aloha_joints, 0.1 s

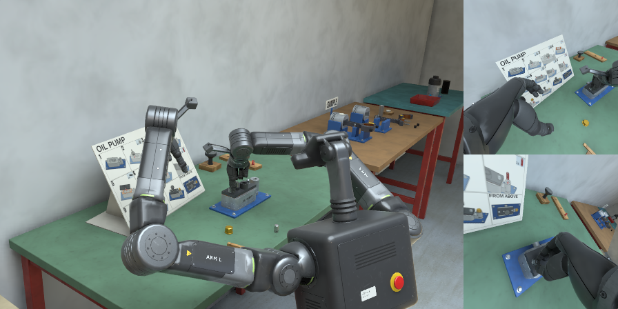R joints 141 -1 -97 72 85 -100 99, 594 50 81, -1 0 -100, 87 -50 -1, 0, tips 11 37 124, 16 56 124, 7 44 63, -10 42 56, -22 42 51. L joints 3 109 69 96 115 -89 52, 457 331 260, 8 -49 -87, -99 -17 1, 70, tips 15 -4 125, 24 -89 126, 6 -89 126, -10 -40 66, -22 -39 60. Torso joints 79. Base. Camera -636 844 714, 80 -51 -33, -52 -85 5
[0.052, 1.905, 1.207, 1.684, 2.014, -1.546, 0.905, 0.73, 0.015, -0.004, 0.125, 0.024, -0.089, 0.126, 0.006, -0.089, 0.126, -0.010, -0.040, 0.066, -0.022, -0.039, 0.060, 2.463, -0.023, -1.686, 1.264, 1.491, -1.743, 1.723, 0.00, 0.011, 0.037, 0.124, 0.016, 0.056, 0.124, 0.007, 0.044, 0.063, -0.010, 0.042, 0.056, -0.022, 0.042, 0.051, 0.079, 0.000, 0.000, 0.000]

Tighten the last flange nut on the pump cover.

[0.051, 1.904, 1.206, 1.683, 2.013, -1.545, 0.903, 0.73, 0.015, -0.004, 0.125, 0.024, -0.089, 0.126, 0.006, -0.089, 0.126, -0.010, -0.041, 0.066, -0.021, -0.039, 0.059, 2.463, -0.028, -1.685, 1.255, 1.489, -1.740, 1.710, 0.00, 0.014, 0.042, 0.123, 0.016, 0.054, 0.123, 0.007, 0.045, 0.063, -0.010, 0.042, 0.056, -0.021, 0.042, 0.051, 0.079, 0.000, 0.000, 0.000]
